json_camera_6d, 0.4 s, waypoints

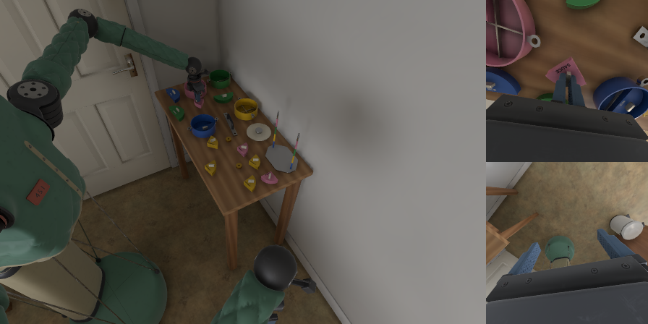R 61 345 756, -2 63 78, 6 78 -63, 110. L -253 -354 1639, -1 63 78, 55 66 -52, 7. Base. Camera 1129, 2 -63 -78
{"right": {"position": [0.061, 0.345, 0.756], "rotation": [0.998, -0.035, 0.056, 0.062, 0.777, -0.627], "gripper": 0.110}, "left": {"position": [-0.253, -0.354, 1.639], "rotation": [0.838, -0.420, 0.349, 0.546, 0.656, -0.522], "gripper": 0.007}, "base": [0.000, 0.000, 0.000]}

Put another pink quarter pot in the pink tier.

{"right": {"position": [0.060, 0.345, 0.755], "rotation": [0.998, -0.035, 0.055, 0.062, 0.777, -0.626], "gripper": 0.110}, "left": {"position": [-0.285, -0.428, 1.660], "rotation": [0.987, -0.117, 0.112, 0.162, 0.768, -0.619], "gripper": 0.000}, "base": [0.000, 0.000, 0.000]}
